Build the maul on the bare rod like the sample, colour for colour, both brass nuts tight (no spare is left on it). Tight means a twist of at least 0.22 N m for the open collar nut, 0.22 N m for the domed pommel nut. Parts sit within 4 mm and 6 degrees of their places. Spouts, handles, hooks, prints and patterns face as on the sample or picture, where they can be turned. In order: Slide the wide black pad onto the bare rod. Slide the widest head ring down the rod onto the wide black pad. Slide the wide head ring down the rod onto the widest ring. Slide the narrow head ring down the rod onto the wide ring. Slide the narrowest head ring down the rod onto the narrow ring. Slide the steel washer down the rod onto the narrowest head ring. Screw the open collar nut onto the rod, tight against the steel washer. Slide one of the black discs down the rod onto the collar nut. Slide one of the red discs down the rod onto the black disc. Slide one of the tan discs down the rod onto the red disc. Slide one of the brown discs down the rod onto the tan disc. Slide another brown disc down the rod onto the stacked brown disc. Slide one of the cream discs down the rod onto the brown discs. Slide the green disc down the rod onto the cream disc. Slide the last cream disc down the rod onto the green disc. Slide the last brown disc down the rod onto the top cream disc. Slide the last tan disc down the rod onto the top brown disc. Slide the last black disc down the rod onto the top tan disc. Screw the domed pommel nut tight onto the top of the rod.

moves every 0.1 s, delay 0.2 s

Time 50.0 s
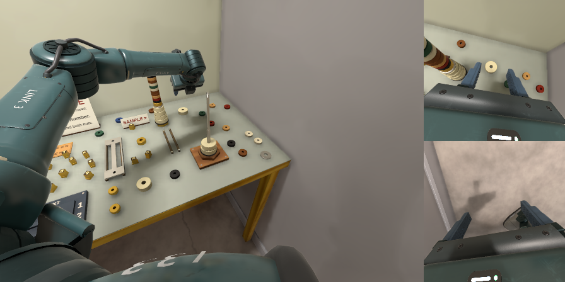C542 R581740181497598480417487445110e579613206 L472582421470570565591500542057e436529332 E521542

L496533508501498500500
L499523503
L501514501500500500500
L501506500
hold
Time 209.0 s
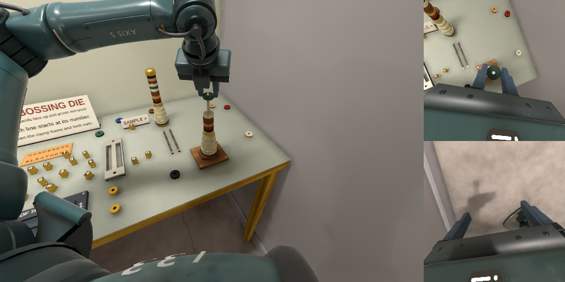C542 R581741182497598480417487445110e577613206 L500553359508585552599500484030e420516324 E521542

L500498500
L500505500
L500509500
L500507500
hold
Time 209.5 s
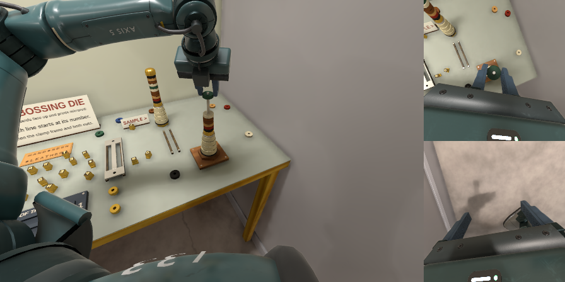C542 R581741181497598480417487445110e578613206 L500553359508586551599501484030e420515324 E521542

hold
hold
L500507500
L500515500
L500521500
L500523500e498506501
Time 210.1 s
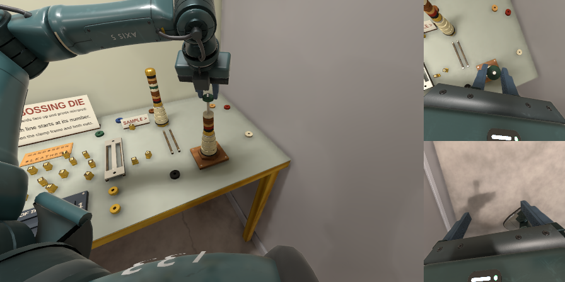C542 R581741181497598480417487445110e578613206 L500555359508586551599501484030e420517324 E521542

L500519500
L500511500
L500505500
L500502500
hold
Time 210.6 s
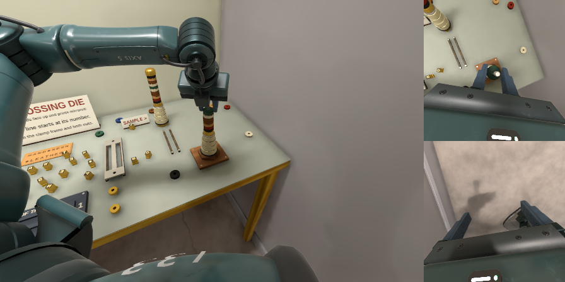C542 R581741181497598480417487445110e578613206 L500565359508586551599500484030e419520325 E521542

hold
L500501500500500500512
hold
hold
hold
L500498497
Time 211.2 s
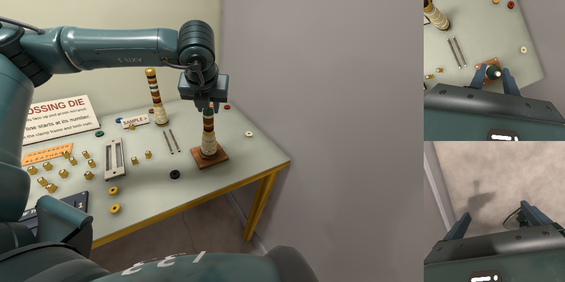C542 R581741181497598480417487445110e578613206 L500565359508586551599500484040e419520325 E521542

L499494491
L497490483
L496488476
L498487477500501500500
L501488482500502500500
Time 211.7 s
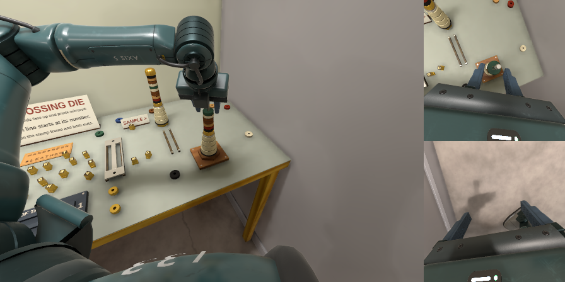C542 R581741181497598480417487445110e578613206 L499563355508586551599500484042e418519324 E521542

L505487486500504500500
L510482485499508500500
L514475485499511500500
L517467487500514500500
L518462495500516500500e507484497
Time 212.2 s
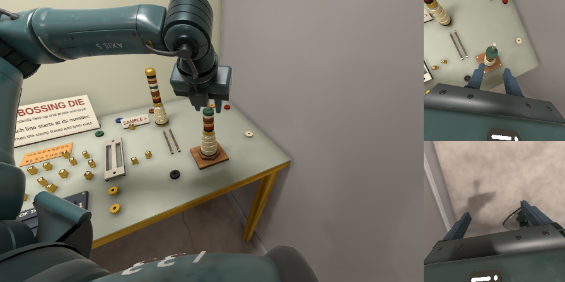C542 R581741181497598480417487445110e578613206 L501555345512586550597500477042e419515323 E521542

L516460504500517500500e506486497
L513463513500516500500e505491498
L510468519500514500500
L507475520500511500500
L503483515500507500500
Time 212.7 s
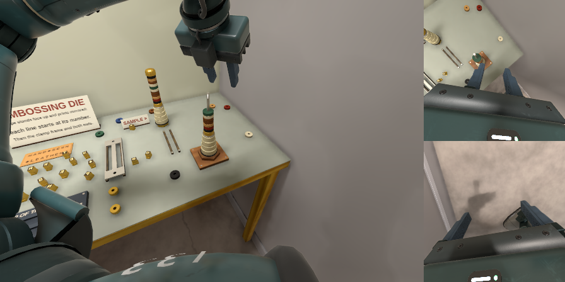C542 R581741181497598480417487445110e577613206 L509536344525586545587501450042e422509322 E521542

L501491509501503500500
L501497504501501500500
hold
hold
hold
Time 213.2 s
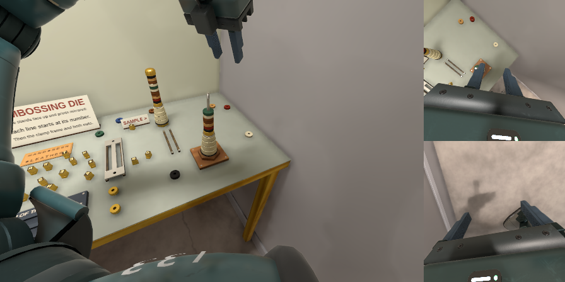C542 R581741181497598480417487445110e577613206 L511527351529586542580502441042e424508322 E521542

B504501500
B516503501
B531506502
L500502503 B543509503
B549511504
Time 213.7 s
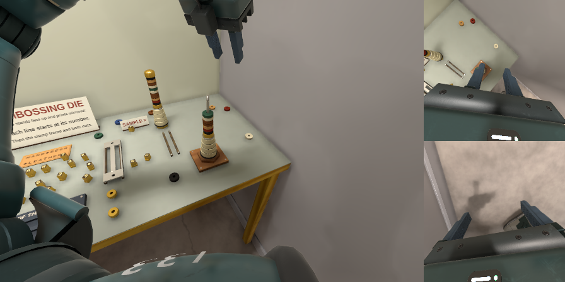C542 R581741182497598480417487445110e577613205 L511527351529586543580502441042e424508321 E521542

B548511504
B539508503
B524505502
hold
hold
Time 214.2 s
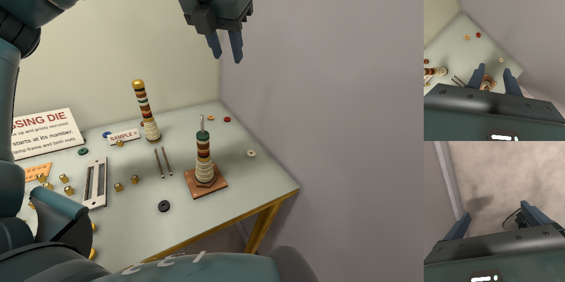C543 R581741181497598480417486445110e577613204 L511528351529586542580502441042e424508320 E521542

hold
hold
hold
hold
L503507500500503500500
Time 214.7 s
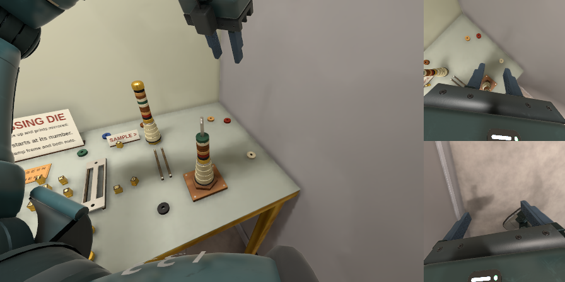C542 R581741181497598480417487445110e577613206 L511528351529586542580502441042e424508322 E521542

L507517502500507500500
L512528503500511500500
L516536503500515500500
L518543504500517500500
L519545504500518500500
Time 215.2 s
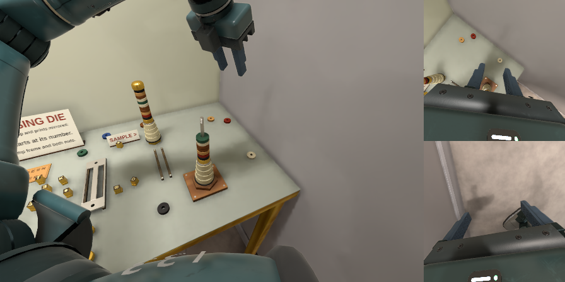C542 R581741181497598480417487445110e577613206 L515536352534586538572502431042e424512324 E521542

L520546504500519500500
L520546504500519499500
L520546503500519499500e508522507
Re500500500 L520545503500519500500
L519545503500519500500
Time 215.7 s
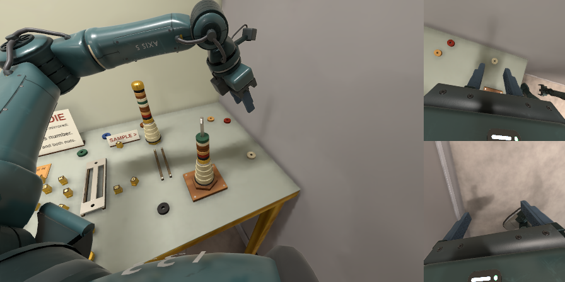C542 R581741181497598480417487445110e577613206 L526561354545586523544502410042e426525329 E521542

L519545504500518500500
L517541503500516500500
L515537502500515500500
L511531502500513499500
L507527502500509499500
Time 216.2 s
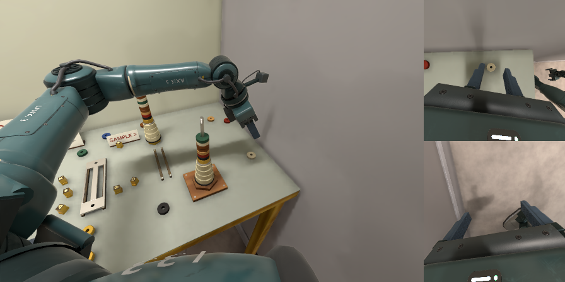C542 R581741181497598480417487445110e577613206 L536585355550586507512501401042e434538332 E521542

L505525501500505500500
L503525501
L502519500
L500512500
L500506500
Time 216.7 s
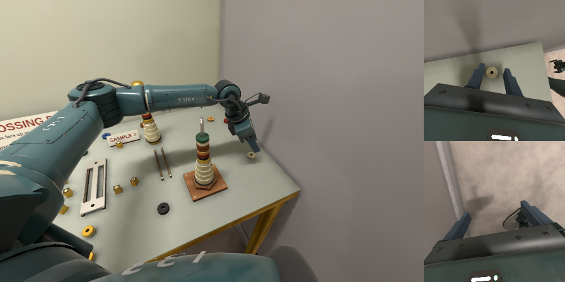C542 R581741181497598480417487445110e577613206 L540600356550586501499501400042e439547332 E521542

hold
L500500500
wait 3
L499505500
L499511500
L499516500
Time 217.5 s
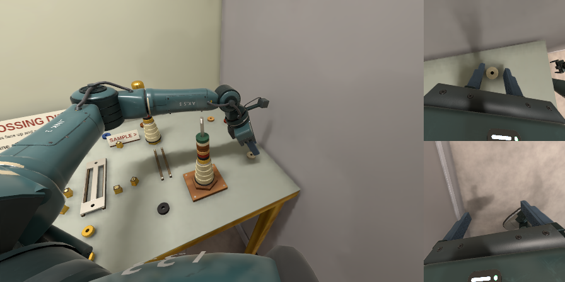C542 R581741181497598480417487445110e577613206 L540602356550586501500501400042e440548332 E521542

L500517500
L500513500
L500508500
L500503500501500500500
hold
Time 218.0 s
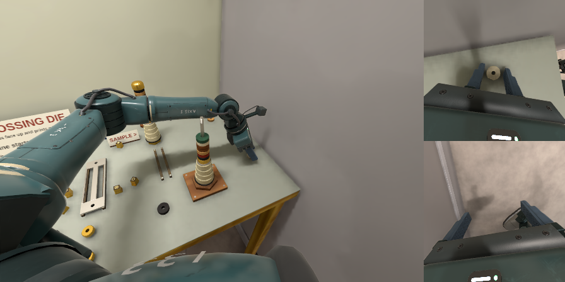C542 R581741181497598480417487445110e577613206 L539609356551586501499501400042e440552332 E521542

hold
L500500501500500500481
hold
hold
hold
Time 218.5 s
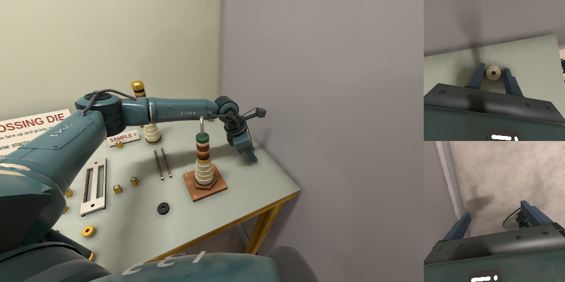C542 R581741181497598480417487445110e577613206 L539610356551586501499502400039e440552332 E521542

hold
hold
L500492499500500500490e498493501
Re500500500 L499483499e497489501
L498471498e494485501
L496461494e492481501
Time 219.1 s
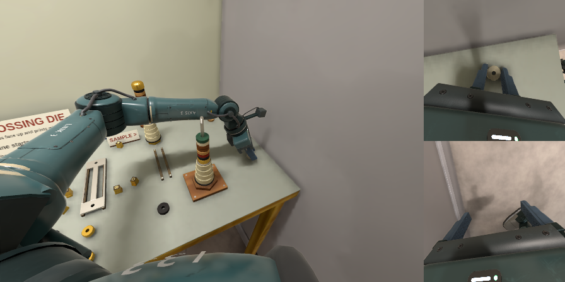C542 R581741181497598480417487445110e578613206 L539609356551586501499502400030e440551332 E521542

L493456488e487479500
L489455483e484478498
L486456479499500500500
L485456478
L483457478
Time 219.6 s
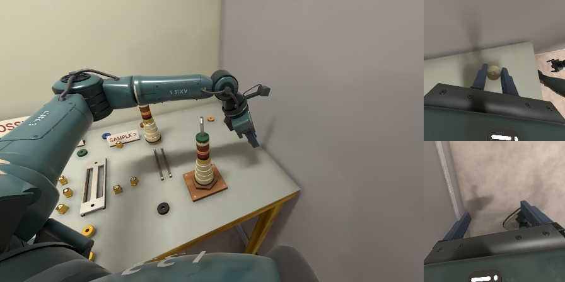C542 R581741181497598480417487445110e577613206 L536588351550586502500502400029e434541332 E521542

L481458479
L478459479
L476460480
L473462481
L469464482
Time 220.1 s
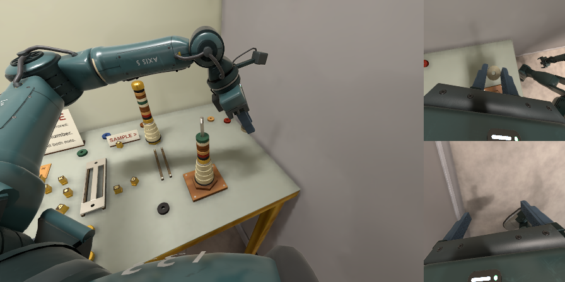C542 R581741181497598480417487445110e577613206 L526565339550586502500502400029e423531328 E521542

L465467484e471488484
Re499500500 L461471487
L457476490
L456483493
L460490497
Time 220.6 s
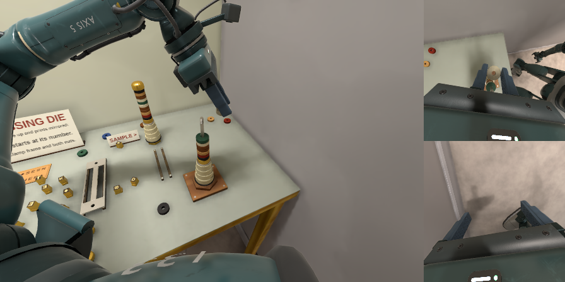C542 R581741181497598480417486445110e576613206 L508546330550586502500502400029e409525320 E521542

L467497500
L479506501
L489512501
L496512501
L499509501
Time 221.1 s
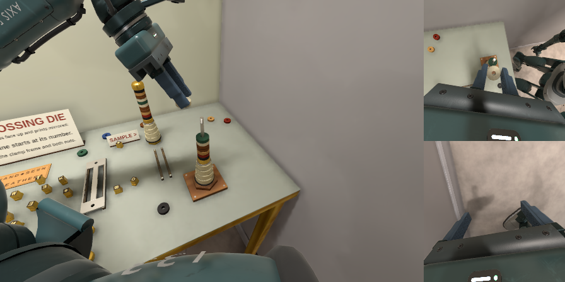C542 R581741181497598480417487445110e577613206 L489542329550587502500502400029e395528310 E521542

hold
hold
hold
L507500500
L514501500
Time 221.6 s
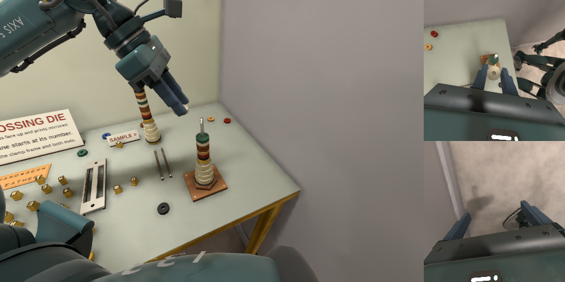C542 R581741181497598480417487445110e577613206 L487546329550587501500502400029e393530308 E521542

L520501500
L522501500
L517502501e511495509
L510502501e505496504
L504502500
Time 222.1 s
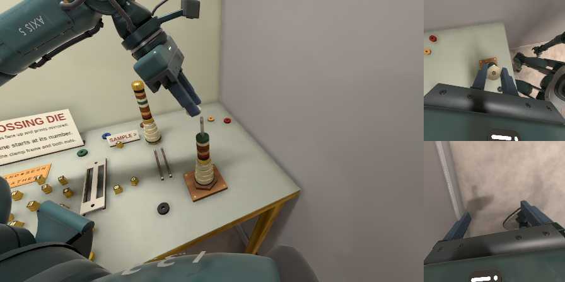C542 R581741181497598480417487445110e577613206 L495547329550587501500502400029e399528314 E521542

L501503500
L500503500
L500502500
hold
L500501500
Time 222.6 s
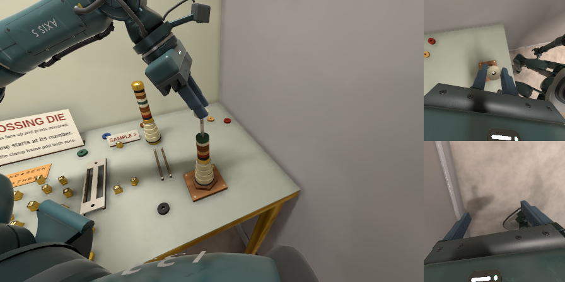C542 R581741181497598480417487445110e577613206 L498548329550587501500502400029e400527315 E521542

hold
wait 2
L500501500
L500503500
L500507500
L500511500
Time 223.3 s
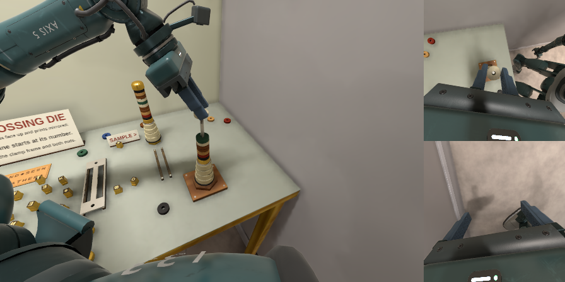C542 R581741181497598480417487445110e577613206 L498549329550587501500502400029e400528315 E521542

L500512500
L500511500
L500507500
hold
hold
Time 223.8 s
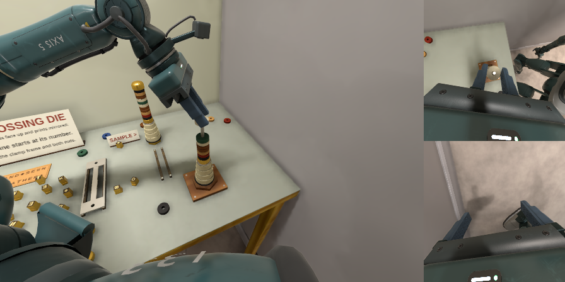C542 R581741182497598480417487445110e577613206 L498553329551586502500502400029e399530314 E521542

L500499500
L500495500
L500494500
L500498500
L500505500
L500509500
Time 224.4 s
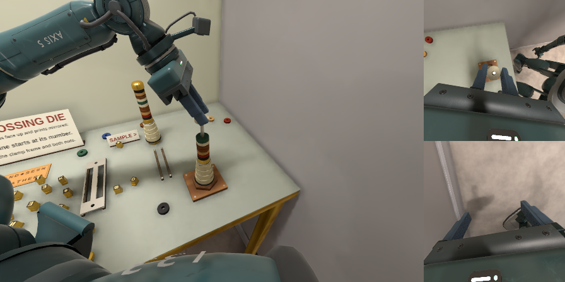C542 R581741181497598480417487445110e577613206 L498552329550587501500501400029e400529315 E521542

L500506500
hold
hold
L500506500
L500512500
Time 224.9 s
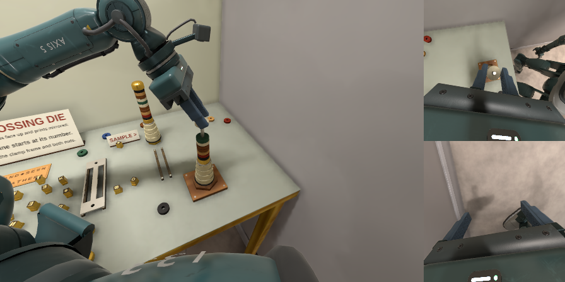C542 R581741181497598480417487445110e577613206 L498554329550586501500501400029e399530314 E521542

L500517500
L500518500
L500515500
L500509500
L500504500
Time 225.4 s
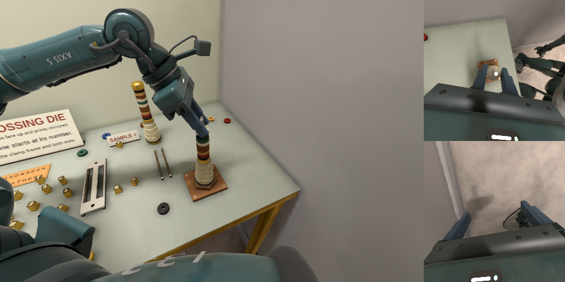C542 R581741181497598480417487445110e577613206 L498561329550586501500501400029e398532314 E521542

hold
hold
L500501500500500500513
hold
hold
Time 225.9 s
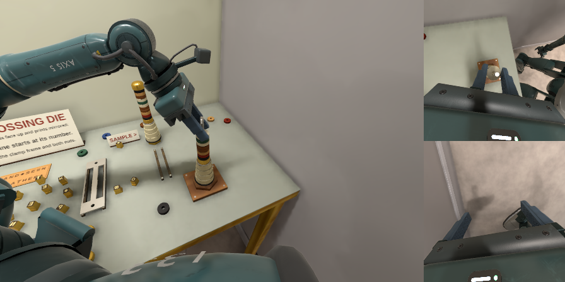C542 R581741181497598480417487445110e577613206 L498563329550586502500502400029e398533314 E521542

hold
L496498500
L490494500
L479490500500499500500
L468487500500498500500
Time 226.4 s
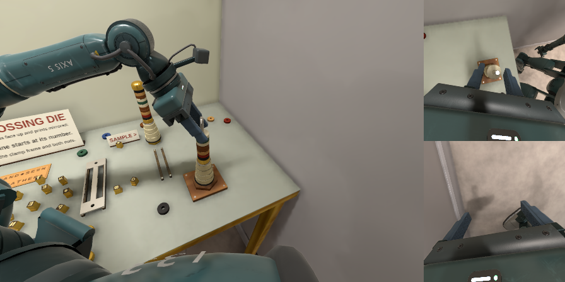C542 R581741181497598480417487445110e577613206 L497563329550586501500502400042e397533313 E521542

L459491502500495500500
L452498504500490500500
L449504505500486500500
L449505505500484500500
L449506506500484501500
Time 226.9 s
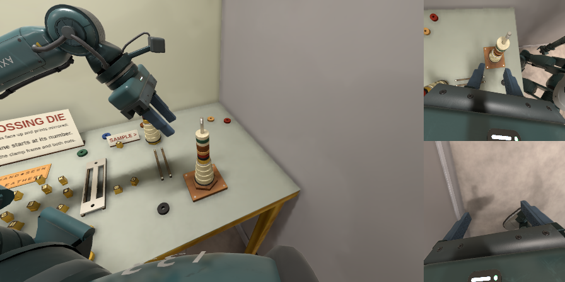C542 R581741181497598480417487445110e577613206 L476559330550586507512502401042e385535298 E521542

L449507508500485501500e484509456
Re501500500 L450509511500485500500e488510460
L451511515499484500500
L452513519499483500500
L455516523500482501500
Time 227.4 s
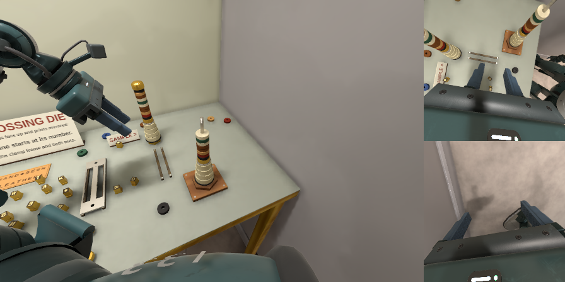C542 R581741181497598480417487445110e578613206 L448563335546586522540502409042e374540273 E521542

L459518527500482501500
L462520531500482501500e500501497
L466522534500482500500
L472523537501483500500
L477524540501483501500
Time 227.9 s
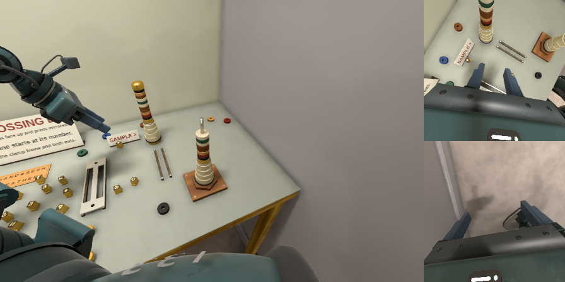C542 R581741181497598480417487445110e577613206 L425572350536586535568501427042e372541263 E521542

L483523542500483501500
L490521540500487500500
L497517536501493500500
L503513532501497500500
L507511530
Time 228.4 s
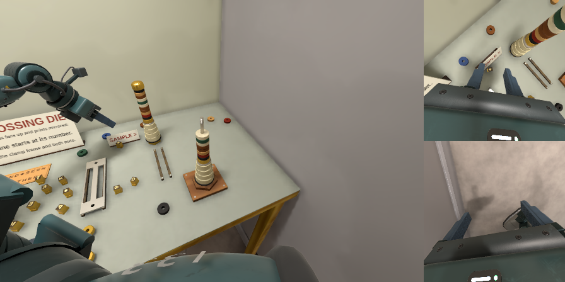C542 R581741181497598480417487445110e577613206 L415585371526586544586501448042e374539274 E521542

L509509527
L508507522
L506504515
L503502507
hold
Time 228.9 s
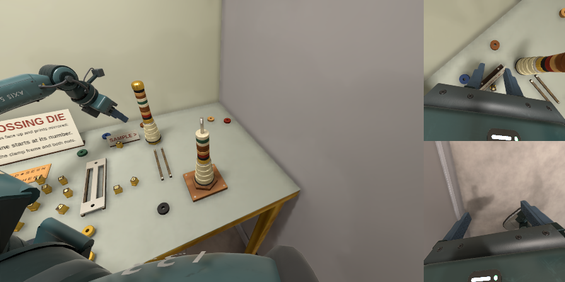C542 R581741181497598480417487445110e577613206 L419590385525586544586501449042e379539288 E521542

hold
hold
hold
L500499500
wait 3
L503504506
L507508513
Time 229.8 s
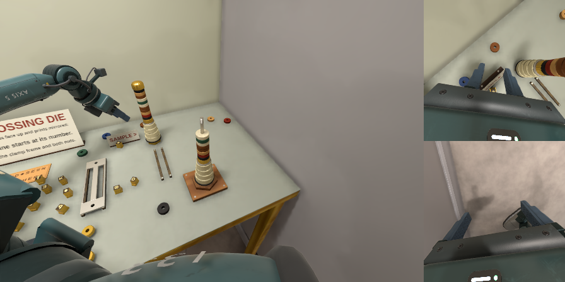C542 R581741181497598480417487445110e577613206 L419590386525586545586501449042e380539290 E521542

L510512518
L511514521
L511515522
L511515522
L511514520e516501521
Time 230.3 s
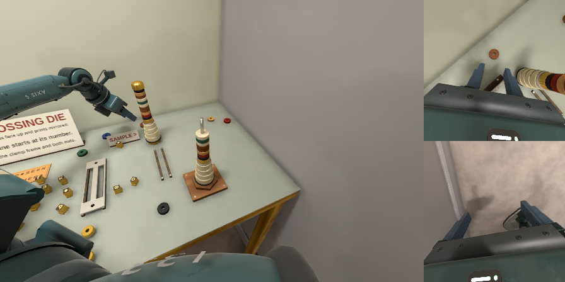C542 R581741181497598480417487445110e577613206 L423595393525586544586501449042e384540297 E521542

Re500500500 L510512518
L507508514
L504506508
L502502504
hold
